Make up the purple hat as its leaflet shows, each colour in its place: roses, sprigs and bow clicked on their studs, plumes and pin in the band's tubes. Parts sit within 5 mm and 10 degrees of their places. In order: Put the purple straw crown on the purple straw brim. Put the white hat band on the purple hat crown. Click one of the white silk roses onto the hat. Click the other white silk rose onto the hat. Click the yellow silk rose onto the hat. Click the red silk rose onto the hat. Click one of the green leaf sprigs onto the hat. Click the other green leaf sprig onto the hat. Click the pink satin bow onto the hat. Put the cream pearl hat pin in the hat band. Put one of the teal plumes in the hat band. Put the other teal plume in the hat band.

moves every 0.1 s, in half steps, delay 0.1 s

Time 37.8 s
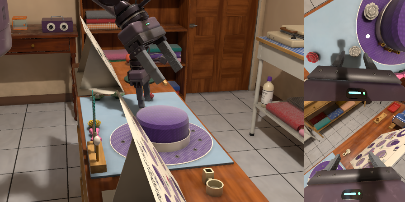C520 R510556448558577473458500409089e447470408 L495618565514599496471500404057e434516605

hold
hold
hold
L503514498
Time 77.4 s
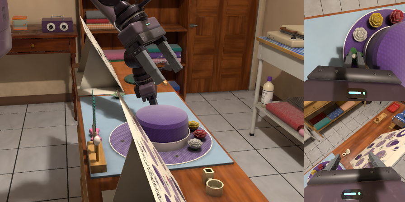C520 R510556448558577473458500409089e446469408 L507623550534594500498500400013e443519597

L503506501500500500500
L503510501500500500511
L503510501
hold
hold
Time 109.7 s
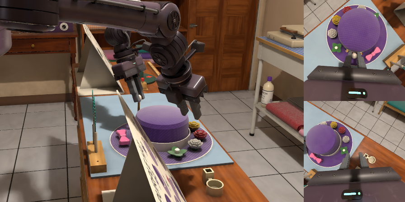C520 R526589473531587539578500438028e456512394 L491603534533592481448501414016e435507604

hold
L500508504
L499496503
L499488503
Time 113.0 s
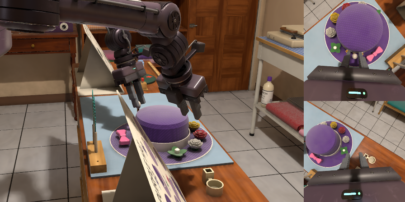C520 R526589474531587539578500438028e456512394 L491606534532593481448501415025e435509603

L475468490496514498495
L467478480492524495500
L463492474490530495500
L459498471491532494500
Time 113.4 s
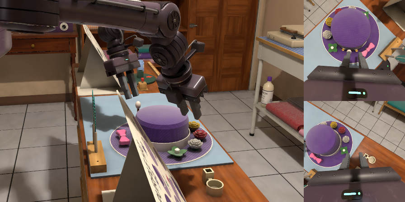C520 R526589473531587539578500438028e456512394 L484600531532591472437499423019e429507607

L456500470491532494500
L456500470490532495500e455522523
L456500470490532495500
L457498472490532495500
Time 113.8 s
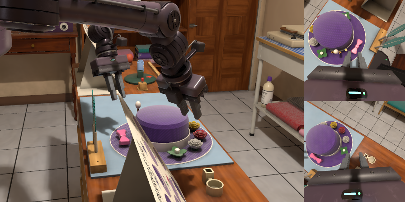C520 R526589473531587539578500438028e456511395 L474599524527587459419497441020e422511611

L457498472490532495500
L455498472491532494500
L456500470491532494500
L461502467490530495500
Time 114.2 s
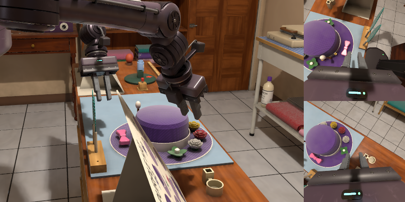C520 R526589474531587539578500438028e456511395 L464598518520582447407499463020e416513614

L468506463491524496500
L481510465496516498500
L497510472499508498500
L504508484
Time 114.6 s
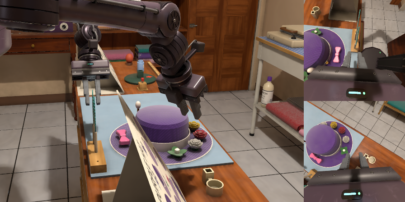C520 R526589474531587539578500438028e456511395 L458598510513579440402500478020e418514613

hold
hold
hold
L504508488
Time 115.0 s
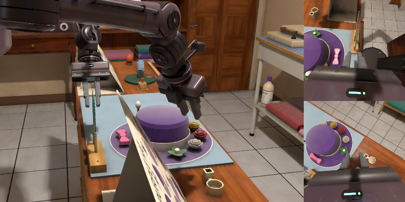C520 R526589474531587539578500438028e456511395 L458599509513579440402500479020e421514612

L506514475
L508516467
L510516466
L507514470
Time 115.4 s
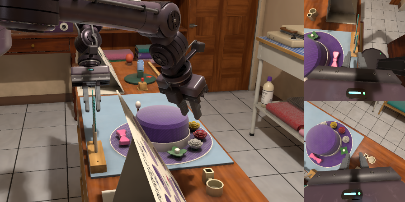C520 R526589473531587539578500438028e456511395 L459601503513579440402500479020e426515609

L506514475
L508512479
L507510481498500501480
L504508488
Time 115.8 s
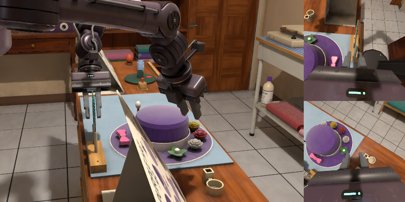C520 R526589473531587539578500438028e456511395 L460603497513579440402500479020e434517605

hold
hold
hold
hold
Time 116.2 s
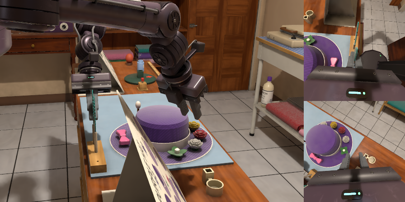C520 R526589473531587539578500438028e456511395 L460604496513579440402500479001e435517604

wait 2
L503486501
L503466501
L503456501
L506454506
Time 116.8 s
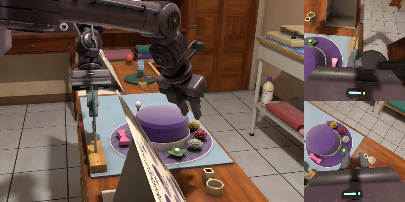C520 R526589473531587539578500438028e456511395 L460600496513579440402500479001e434516604

L522462529
L539472553
L555480574500498500500
L561486585
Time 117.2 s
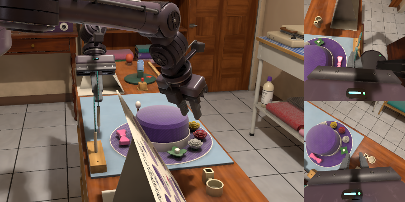C520 R526589473531587539578500438028e456511395 L464591502513579440402500478001e428512608

L561494585
L556500576500498500500
L537516550
L516528523
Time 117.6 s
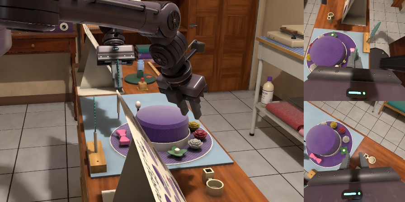C520 R526589474531587539578500438028e456511395 L477588520514579440403500477001e419511613

L506524506
hold
hold
hold
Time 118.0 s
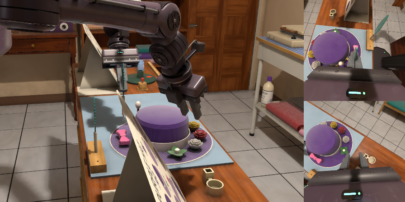C520 R526589474531587539578500438028e456511395 L479592523514579440403500477001e419512613

L516504504
L530508507
L535512507
L533514508
L522518505
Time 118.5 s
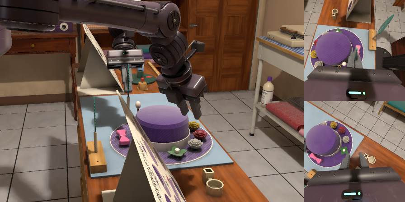C520 R526589474531587539578500438028e456511395 L484593524514579440403500477001e422512611

L508520502
L503520501
L501518502
L502516499
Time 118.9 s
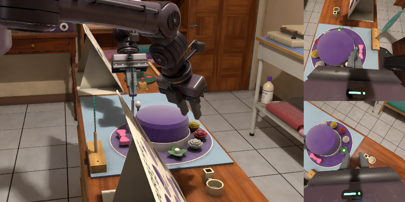C520 R526589474531587539578500438028e456511395 L486596525514579440403500477001e424513610

L502514499e494496501
L503510501
hold
hold
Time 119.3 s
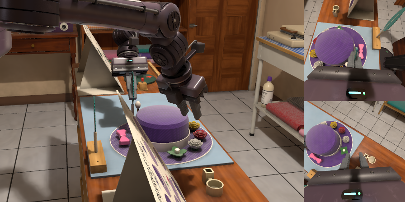C520 R526589473531587539578500438028e456512394 L486599525514579440403500477001e425513610

hold
L503512501
L502520503
L502518503
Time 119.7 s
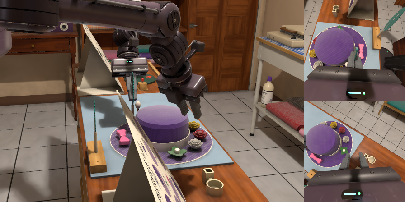C520 R526589474531587539578500438028e456512394 L486599525514579440403500477001e425513610

L502514503500500500515
L503510501
hold
L503504501
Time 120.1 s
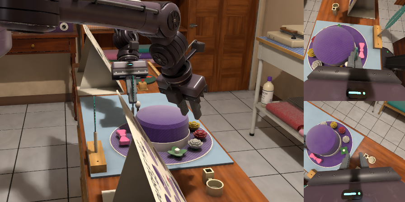C520 R526589474531587539578500438028e456512394 L486602525514579440403500477001e426514610

hold
hold
hold
hold
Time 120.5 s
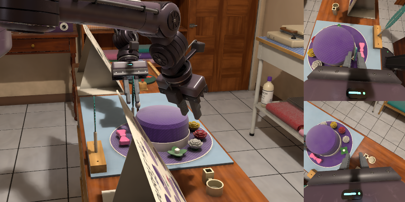C520 R526589474531587539578500438028e456512394 L486602525514579440403500477016e426514610

hold
L499498514
L495490531
L489484544
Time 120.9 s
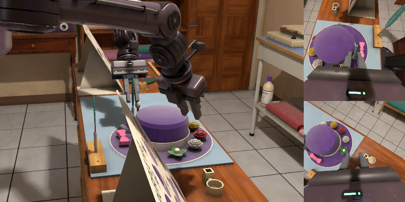C520 R526589473531587539578500438028e456512394 L486601527514579440403500477016e425514610

L484484547500500500504
L462488530
L439494504501502502500
L429498473
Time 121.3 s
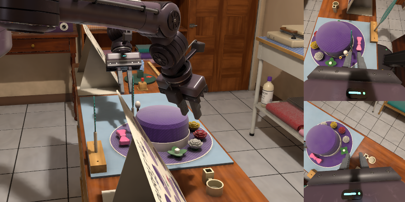C520 R526589474531587539578500438028e456512394 L479598535515579440403500477016e414514614

L429500445
L437502428
L447502420500502500500
L460502412e541496491
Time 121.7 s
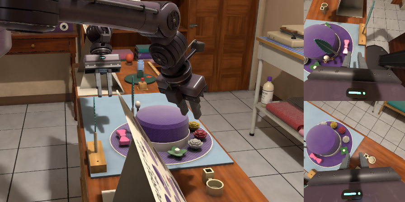C520 R526589474531587539578500438028e456512395 L463597523514579440403500477020e408515616

L473502409e566494478
L494506413e582496469
L508510420
L514512442
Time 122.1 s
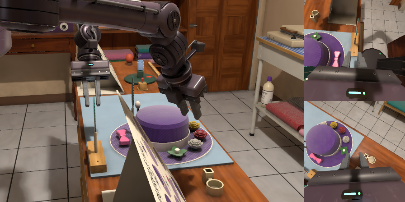C520 R526589473531587539578500438028e456512395 L459597503514579440402500478020e424514610

L511510465
L505508485
L502504496
hold
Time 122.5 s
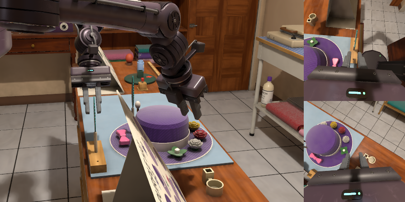C520 R526589473531587539578500438028e456512394 L460599496514579440402500478020e434515604

hold
L507508489
L510514478
L510516470
L512516469
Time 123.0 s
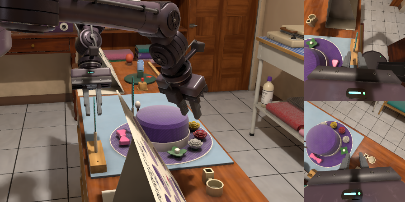C520 R526589474531587539578500438028e456512394 L461600493514579440402500478020e437516602

L511516472
L506514475
L506512480
L507510481500502500480
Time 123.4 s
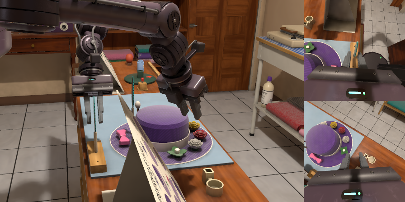C520 R526589473531587539578500438028e456512395 L462603487513579440402500478020e444518596

L504508488
hold
L503502501
hold
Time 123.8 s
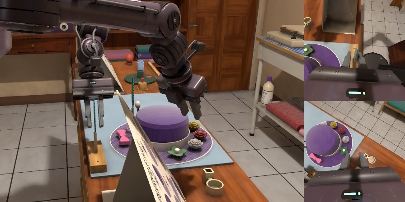C520 R526589473531587539578500438028e456512394 L463604484513579440402500479020e446519594

hold
L503504501
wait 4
L501504502
hold
hold
L501486502
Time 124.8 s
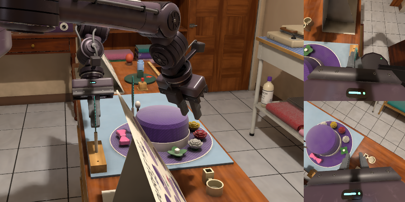C520 R526589473531587539578500438028e456512394 L463604484513579440402500479001e446519594

L501468502
L503456501e495470510
Re495496491 L504454507e488468512
L506462534e466476532
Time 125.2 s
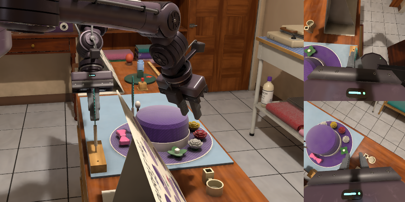C520 R526589473531587539578500438028e456512394 L463597484513579440402500479001e445515595

L509474565e434484557
L511484592498498501500e410486567
L513492607
L514492608500500500500
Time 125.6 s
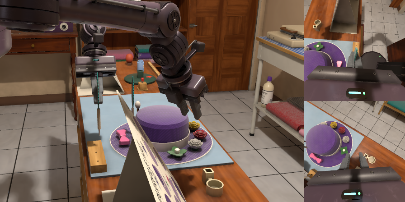C520 R526589473531587539578500438028e456511395 L464590497514579440402500478001e433511605

L516494607
L521496607
L527494605
L540494600
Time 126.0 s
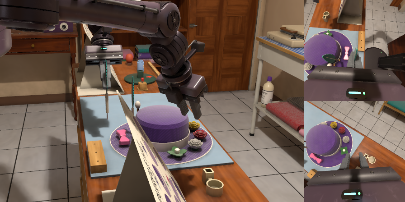C520 R526589474531587539578500438028e456511395 L468588521514579440402500478001e411512615

L555498591
L575504562503498501500
L583510532
L560522510
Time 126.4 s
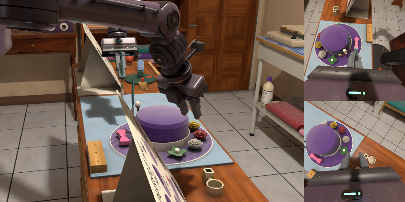C520 R526589474531587539578500438028e456511395 L479587540514579440403500477001e408513616

L530530503500500500500e516496495
L508524502e498498501
Le489502502
hold
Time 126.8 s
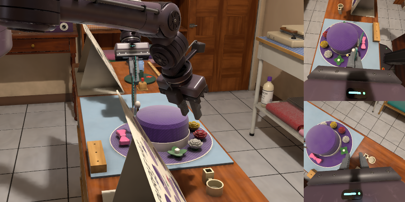C520 R526589474531587539578500438028e456511395 L487591541514579440403500477001e415512614

hold
hold
hold
hold
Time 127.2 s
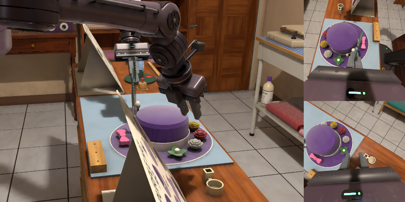C520 R526589474531587539578500438028e456511395 L487591541514579440403500477001e415512614

L503502498
hold
hold
hold
L517506497
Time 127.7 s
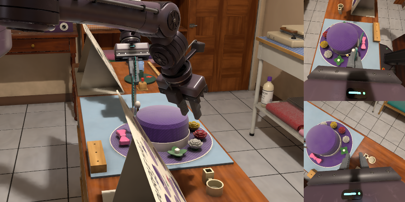C520 R526589474531587539578500438028e456511395 L487591541514579440403500477001e415512614

L533508492
L542512488
L542516488
L529518494
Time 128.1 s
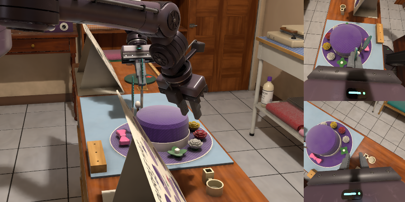C520 R526589474531587539578500438028e456511395 L494593539514579440403500477001e421511612

L513520499
L503522501
L501520502
L503518501
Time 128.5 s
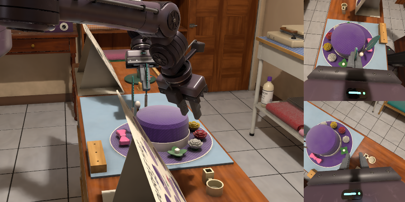C520 R526589474531587539578500438028e456511395 L496596539514579440403500477001e425512610

L503516501
L503512501
hold
hold
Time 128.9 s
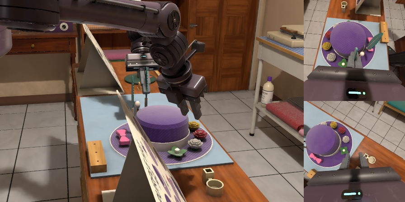C520 R526589474531587539578500438028e456511395 L496599539514579440403500477001e425513610

hold
L502510499
L502518499
L503520501
L503514501500500500515e495494503
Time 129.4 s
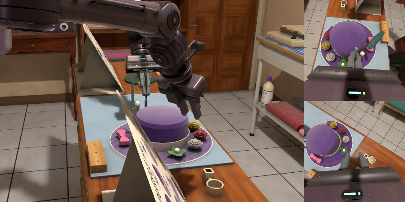C520 R526589474531587539578500438028e456511395 L496601538514579440403500477001e426514609

L503510501
hold
hold
hold
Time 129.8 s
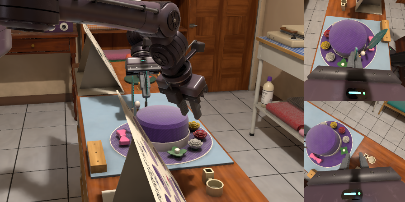C520 R526589474531587539578500438028e456511395 L496602539514579440403500477001e427513609

hold
hold
hold
hold
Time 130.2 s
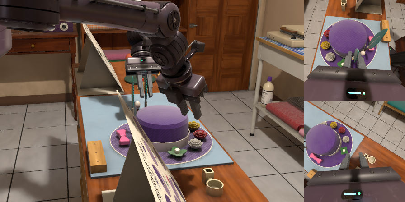C520 R526589474531587539578500438028e456511395 L496602539514579440403500477016e427513609

hold
hold
hold
hold
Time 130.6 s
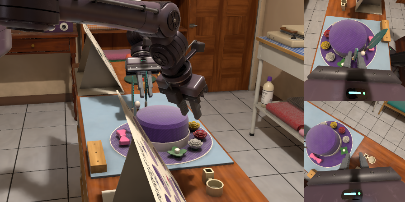C520 R526589474531587539578500438028e456511395 L496602539514579440403500477016e427513609

R503504501500500500538 L502502503500500500540
L498498515500500500540
L494490532500500500540
L490484546498500501540
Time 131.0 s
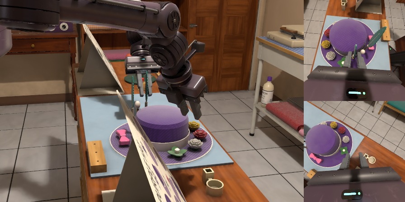C520 R526589474531587539578500438033e456511395 L496601541514579441403500477016e426513610

L489478556499500503540
L490462560501500502533
L489446563
L487438559500500500500
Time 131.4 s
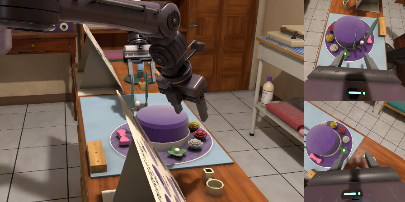C520 R526589474531587539578500438066e456511395 L493593554514579441403500477066e418512613

L488438554
L493452542
L498470527
L500488512
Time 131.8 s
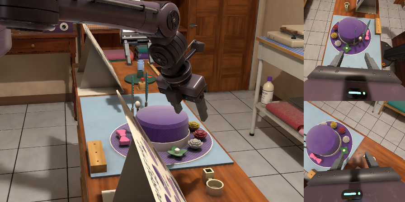C520 R526589474531587539578500438066e456511395 L490581564515579440403500477066e409511616

L502498503
hold
hold
hold
hold
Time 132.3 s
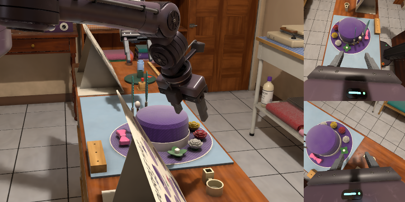C520 R526589474531587539578500438066e456511395 L490579565514579440403500477066e408510616

R503502498
R502502496
hold
hold
hold
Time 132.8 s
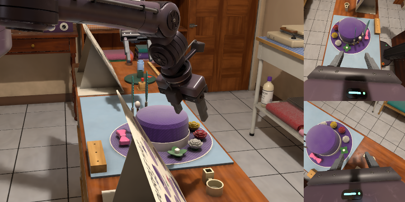C520 R526589473531587539578500438066e456511394 L490579565514579440403500477066e408510616

hold
hold
hold
hold
